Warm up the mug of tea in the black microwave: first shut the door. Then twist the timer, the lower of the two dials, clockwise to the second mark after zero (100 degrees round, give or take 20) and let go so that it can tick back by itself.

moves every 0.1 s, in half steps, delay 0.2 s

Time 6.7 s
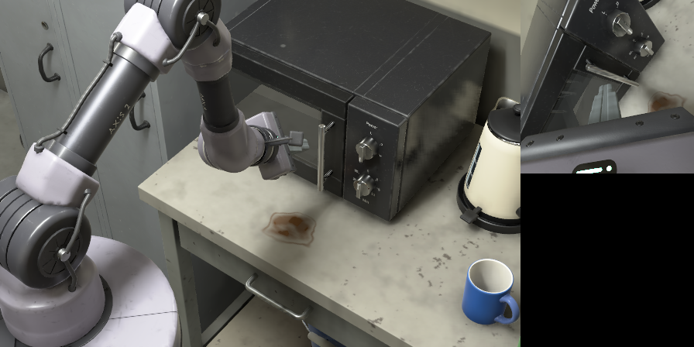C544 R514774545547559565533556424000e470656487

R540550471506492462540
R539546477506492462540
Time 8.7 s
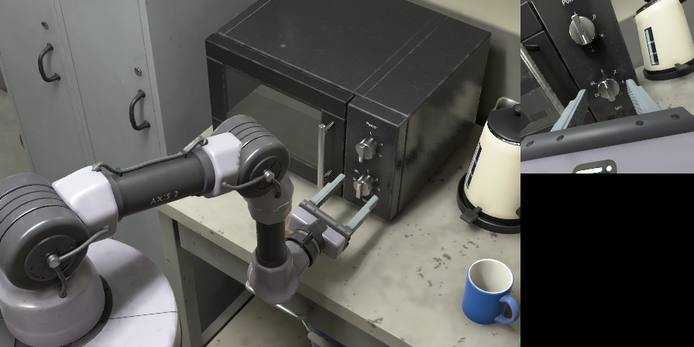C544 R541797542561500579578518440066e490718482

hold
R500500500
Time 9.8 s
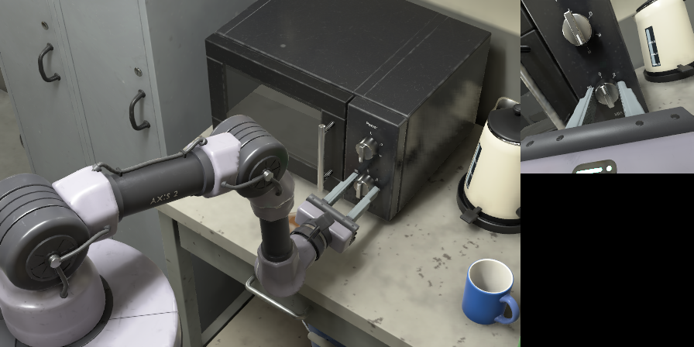C544 R544797545562500578577518439038e490718482

R496498503533498541500
R496498503547498558500
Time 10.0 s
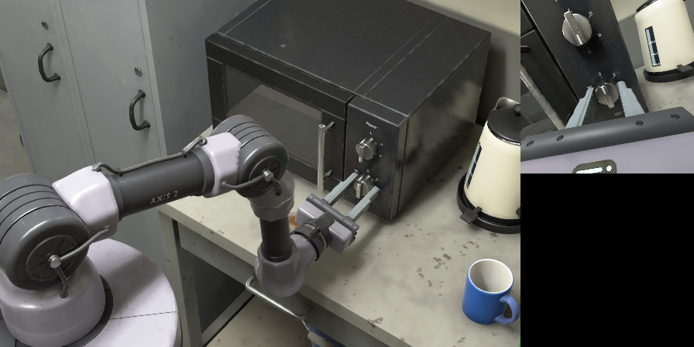C544 R544797545562500578577518439038e490718483

R496500503555498568500
R496500503560498576500
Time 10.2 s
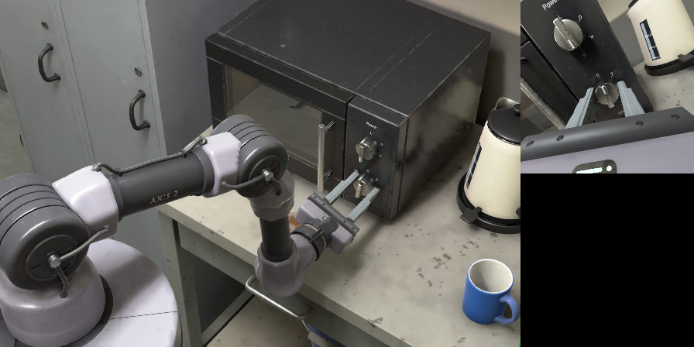C544 R544797545562500579573537442038e490718482

R496500503561498578500
R496500503561498578500
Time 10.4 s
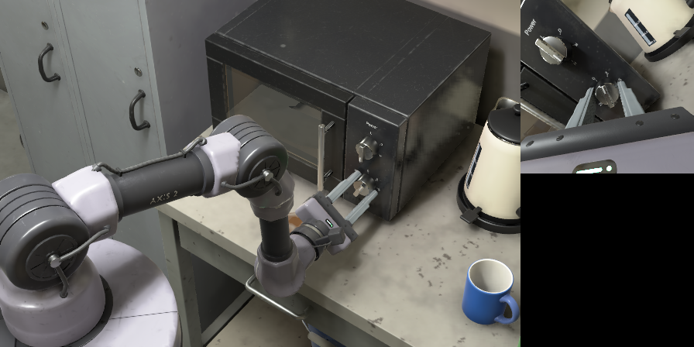C544 R544797545562500578559565453038e490718483

R498500504560498576500
R498500504553498567500
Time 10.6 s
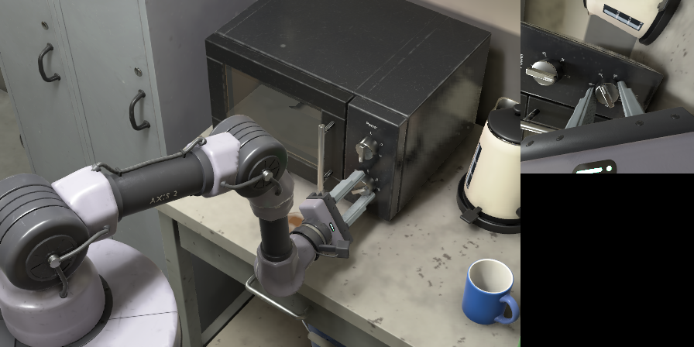C544 R543797545562500578536589471038e490718483

R498500504546498559500
R498500504535498545500
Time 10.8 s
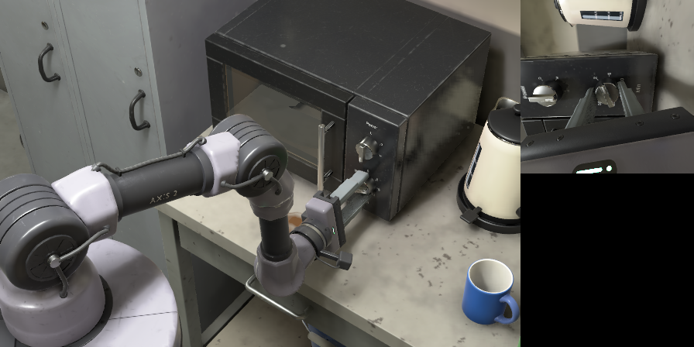C544 R543797545562500578508599493038e490718483

R498500504523498530500
R498502504512498515500
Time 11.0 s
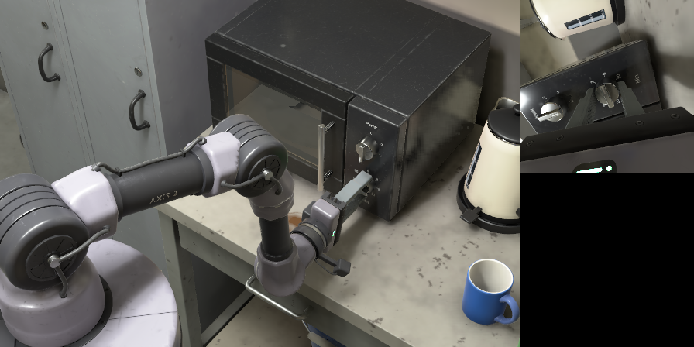C544 R543796545562500578485598511038e490718483

hold
hold
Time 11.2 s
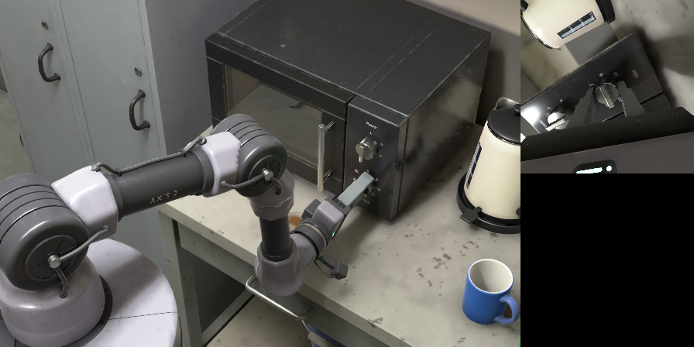C544 R543796545562500579474594520038e490718483

hold
R498502504500500500524
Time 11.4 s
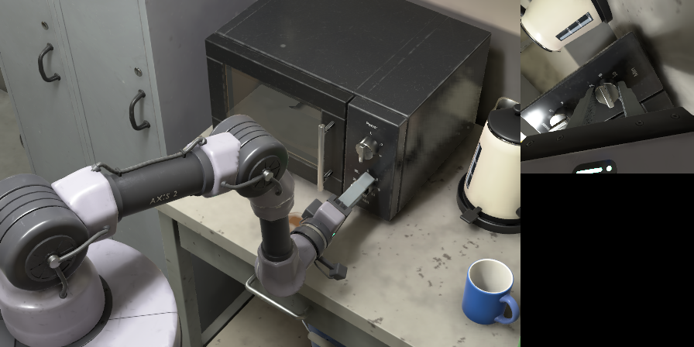C544 R543796545562500579472593522038e490718482

hold
hold
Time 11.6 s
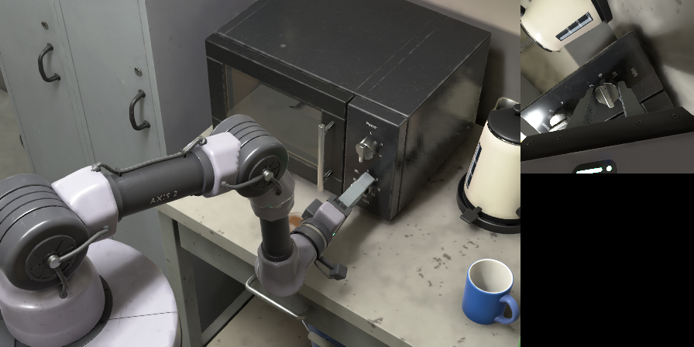C544 R543796545562500579472593522038e490718482

hold
hold
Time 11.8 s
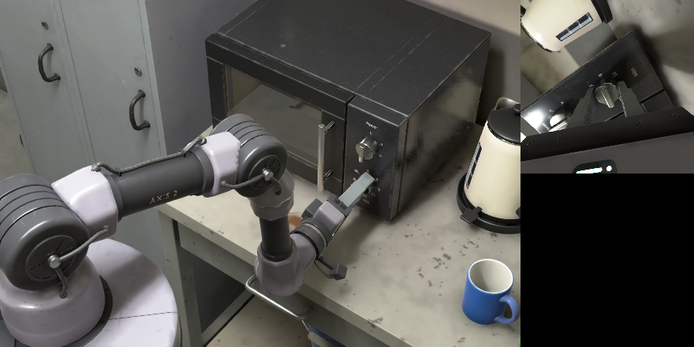C544 R543796545562500579472593522038e490718483

hold
R499500502
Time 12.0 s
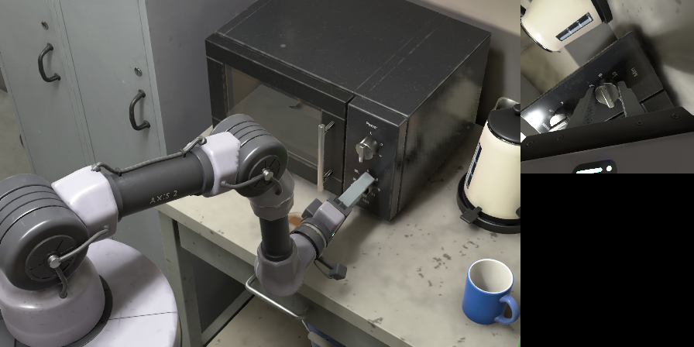C544 R543796545562500579472593522038e490718483

hold
R496500495
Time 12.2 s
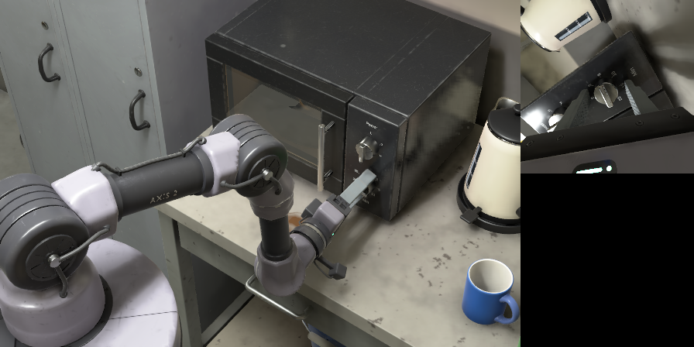C544 R543797546562500579472593522062e490718483

R485500481
R472498463
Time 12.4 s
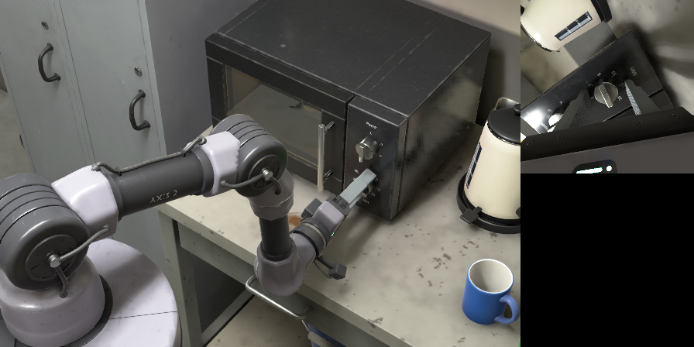C544 R543797545562500579472593522062e490718483

R458496445
R450494432
